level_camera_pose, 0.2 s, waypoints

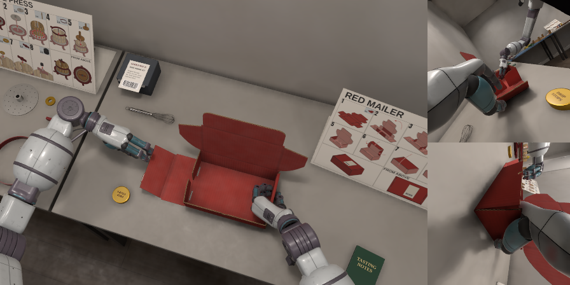R 144 1369 381, 28 69 67, -92 0 38, 10, tips 19 43 152, 28 72 153, 6 74 154. L -280 1312 500, 55 80 -22, -74 59 31, 32, tips 22 -31 153, 30 -84 154, 6 -84 154. Base. Camera 2194, -3 92 38, 100 3 0
R536842345528569567408500538010t500500500i500500500m500500500 L430828375555580478426559531032t500500500i500500500m500500500 B500500500

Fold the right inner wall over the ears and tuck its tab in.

R537845346529563572407499538009t503499501i502499502m500497501 L430828376555581478425559529032t500501500m500500499
